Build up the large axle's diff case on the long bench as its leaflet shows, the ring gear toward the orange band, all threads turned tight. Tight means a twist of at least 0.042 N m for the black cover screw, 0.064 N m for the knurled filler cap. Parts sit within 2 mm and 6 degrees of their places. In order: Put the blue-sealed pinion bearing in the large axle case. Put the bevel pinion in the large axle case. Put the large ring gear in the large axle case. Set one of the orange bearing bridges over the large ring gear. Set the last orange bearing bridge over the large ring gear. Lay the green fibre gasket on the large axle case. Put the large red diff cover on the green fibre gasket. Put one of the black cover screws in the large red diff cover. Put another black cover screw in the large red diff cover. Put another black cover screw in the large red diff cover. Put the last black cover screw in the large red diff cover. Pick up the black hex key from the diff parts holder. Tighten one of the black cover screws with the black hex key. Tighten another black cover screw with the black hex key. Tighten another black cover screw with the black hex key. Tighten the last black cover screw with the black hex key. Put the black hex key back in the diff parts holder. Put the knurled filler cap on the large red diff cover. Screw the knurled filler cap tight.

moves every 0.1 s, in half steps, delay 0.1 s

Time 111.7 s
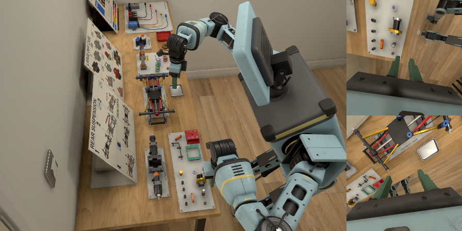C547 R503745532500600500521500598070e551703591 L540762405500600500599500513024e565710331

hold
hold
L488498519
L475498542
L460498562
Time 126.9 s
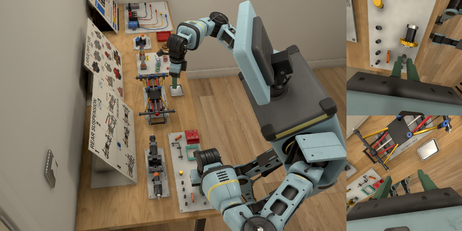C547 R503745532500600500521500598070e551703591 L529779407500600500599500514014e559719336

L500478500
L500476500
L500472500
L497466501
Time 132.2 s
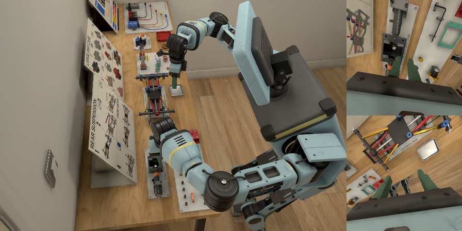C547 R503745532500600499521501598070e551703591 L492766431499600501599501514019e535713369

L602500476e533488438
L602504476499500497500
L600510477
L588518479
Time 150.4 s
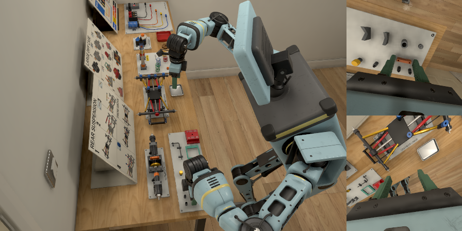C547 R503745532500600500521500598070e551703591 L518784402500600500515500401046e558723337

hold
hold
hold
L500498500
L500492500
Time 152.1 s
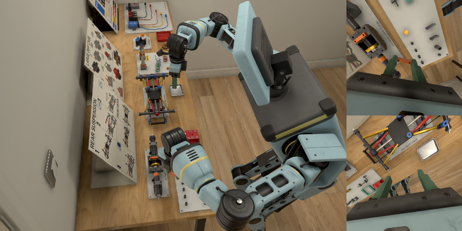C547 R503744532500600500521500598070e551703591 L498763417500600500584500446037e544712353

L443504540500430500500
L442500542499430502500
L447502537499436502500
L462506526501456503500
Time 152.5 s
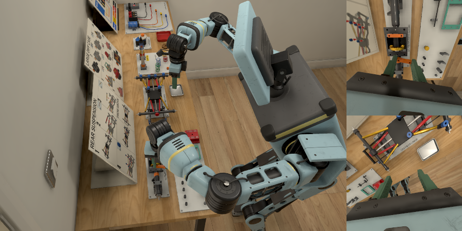C547 R503745532500600500521500598070e551703591 L485763426501600500600499497037e536712367

L482512512501478503500
L492510503499490502500
L497506503500494500500
L499502504
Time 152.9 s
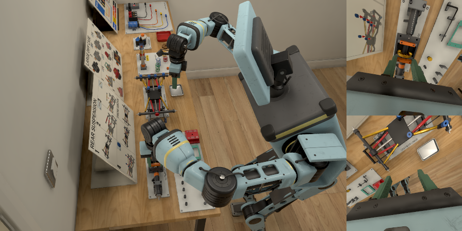C547 R503745532500600500521500598070e551703591 L481765429499600500599501514037e534713373

hold
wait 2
L500502500
L500506500500502500500
L500510500
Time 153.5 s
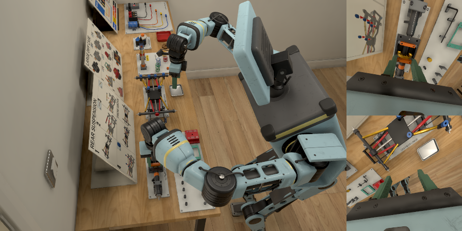C547 R503745532500600500521501598070e551703591 L481765429500600500599500514037e534713373

L500510500
L500510500
L500510500
L500508500
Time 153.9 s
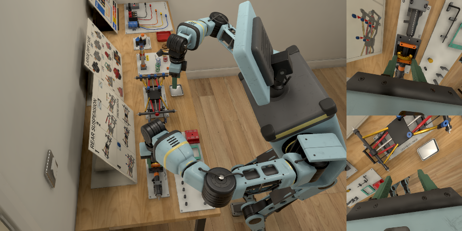C547 R503745532500600500521501598070e551703591 L481767429500600500599500513037e534714373

hold
L500502500
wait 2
R506502474500512500500 L500502500500500500510
R513504447500524500500 L500502500500500500509
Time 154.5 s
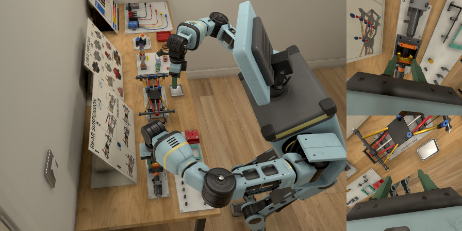C547 R503745532500600500521501598070e551703591 L481768429500600500599500513037e534714373

R518508421500536500500 L500492500
R525510405500544500500e454474454 L501482498
R529510395500548500500e446472440 L508480490
R528508393500550500500e445474433 L520484478
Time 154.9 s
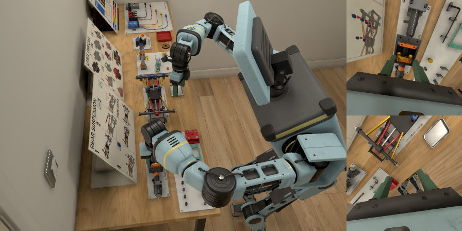C547 R507746517500600500545500589070e543699584 L481767429500600500599500513046e534713373

R527510395498550499500e449474428 L539488457
R526512396497550501500e455470424 L552490439
R527516395497550501500 L563494428
R526520396500548500500 L565498429
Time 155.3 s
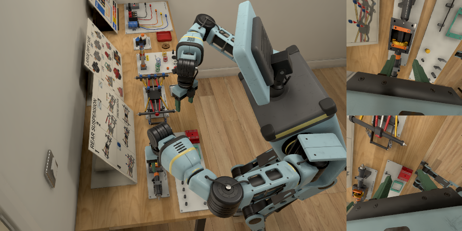C547 R513749493499600500575500566070e532693568 L489764420499600500599501513046e539712362

R526526398500548500500 L562504430
R525532400498548499500e469488404 L562508430e558500430
R524540408498544499500 L559518433
R520548424499538502500 L553526442
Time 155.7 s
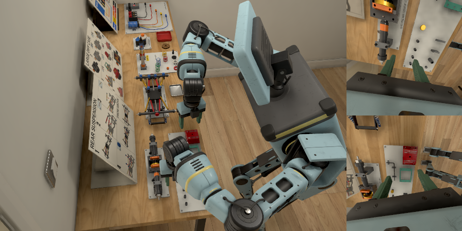C547 R518754471500600501594500535070e523690547 L502764405499600500599501513046e550712344

R513554447497526501500 L539536455
R507556471498514499500 L525540469
R502554490 L514536486
R501550498 L507526494
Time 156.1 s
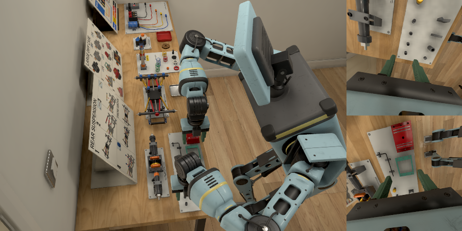C547 R521766458500600501599500515070e519694533 L511772394499600500599501513046e560716335

R500532500 L501516498
R500516500 L501510498
R499504502 L500504500
hold
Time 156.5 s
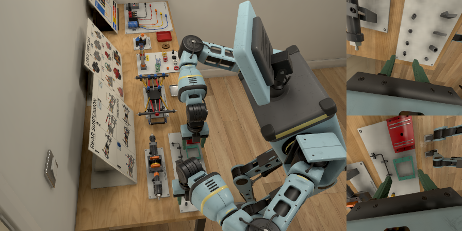C547 R521773458500600500599500514070e517698532 L512776394500600500599500513046e561718334

hold
hold
hold
R499500504e502492505 L499500504 B500502500
R498500510 L498500510 B500505500
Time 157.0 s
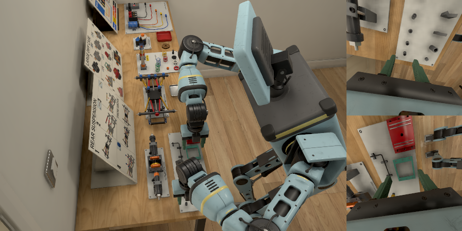C547 R521773458500600500599500514070e517698532 L512776394500600500599500513046e561718334

R498500516 L498500516 B500508500
R498500521 L498500521 B500511500
R497500525 L497500525e483492515 B500513500
R497500525 L497500525 B500513500
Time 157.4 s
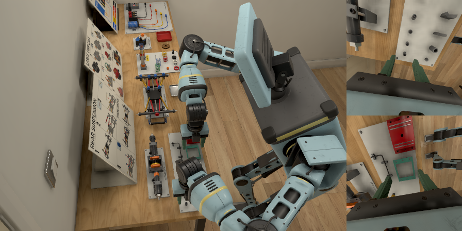C547 R521773458500600500599500514070e518697532 L512776394500600500599500513046e559718333

R497500523 L497500525 B500512500
R498502521 L498502521 B500511499
R498500516 L498500516 B500509499
R500500511 L500500511 B500506500
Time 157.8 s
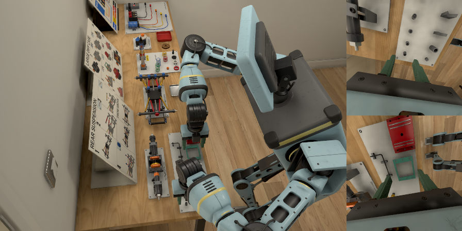C547 R521773458500600500599500514070e520697532 L512776394500600500599500513046e556717331

hold
hold
R499502502
R502514501500502500500
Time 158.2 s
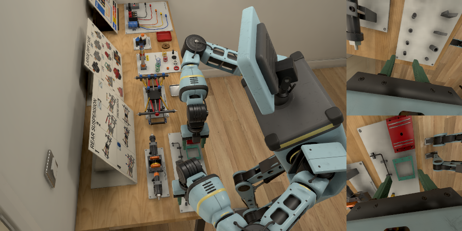C547 R521773458500600500599500514070e521697532 L512776394500600500599500513046e555717330

R504526501501504498500
R502536501
R499538502
R502534501
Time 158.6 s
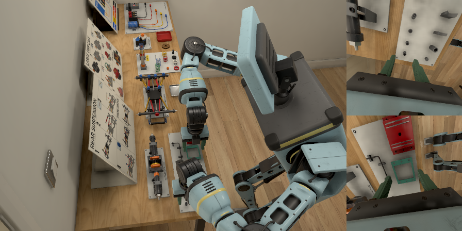C547 R522778458501600501599499513070e520700531 L512776394500600500599500513046e555717330

R500522500
R500512500
hold
hold
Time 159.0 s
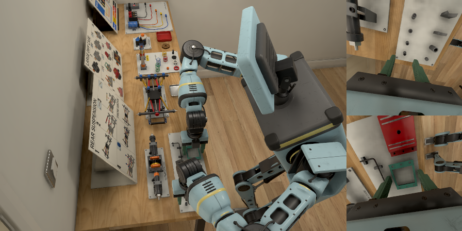C547 R522784458501600501599499512070e519703531 L512776394500600500599500513046e555717330

hold
R500500500500500500485
hold
hold
